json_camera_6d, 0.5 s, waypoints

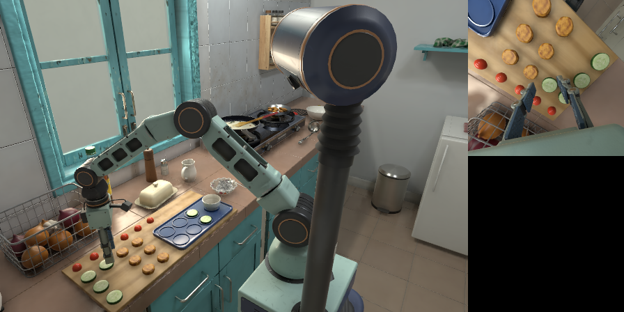R -397 301 975, 1 91 42, 31 40 -86, 55. Base. Camera 750, 0 -91 -42
{"arm": {"position": [-0.397, 0.301, 0.975], "rotation": [0.951, -0.142, 0.274, 0.308, 0.401, -0.863], "gripper": 0.055}, "base": [0.000, 0.000, 0.000]}

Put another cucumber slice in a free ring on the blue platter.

{"arm": {"position": [-0.407, 0.304, 0.968], "rotation": [0.951, -0.134, 0.278, 0.309, 0.402, -0.862], "gripper": 0.055}, "base": [0.000, 0.000, 0.000]}
